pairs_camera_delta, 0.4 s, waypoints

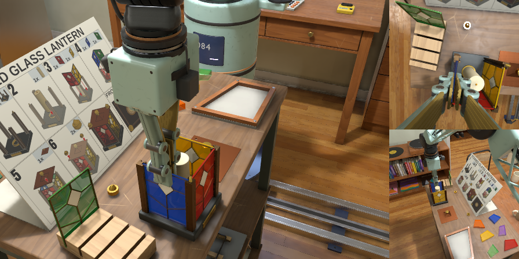R -52 74 685, 1 80 60, 46 -53 71, 3. Camera 1472, -1 -80 -60

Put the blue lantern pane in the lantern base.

position x=+0 y=+0 z=+0 rotation rx=+0.1 ry=+0.0 rz=+0.0 grip=+15
